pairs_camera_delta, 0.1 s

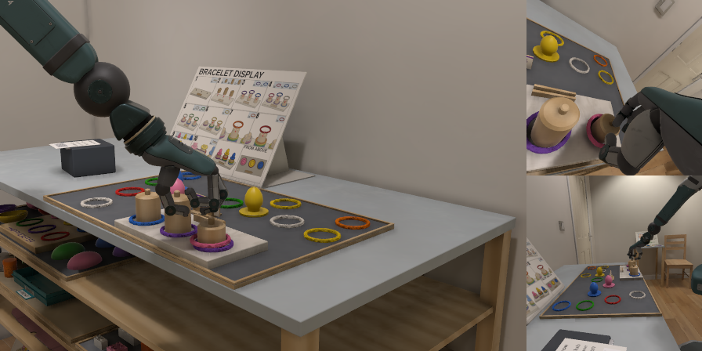R -105 66 883, 4 96 29, 99 -7 10, 6, tips 18 32 107, 18 62 108, 7 43 74. Base. Camera 1135, 0 -97 -23

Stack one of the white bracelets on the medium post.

position x=+12 y=-12 z=+13 rotation rx=-0.4 ry=-2.0 rz=-0.1 grip=-1 thumb thumb_x=+0 thumb_y=+0 thumb_z=-1 index index_x=+0 index_y=+0 index_z=+0 middle middle_x=+0 middle_y=+0 middle_z=+0 | base forward=+0 left=+0 turn_left=+0.0
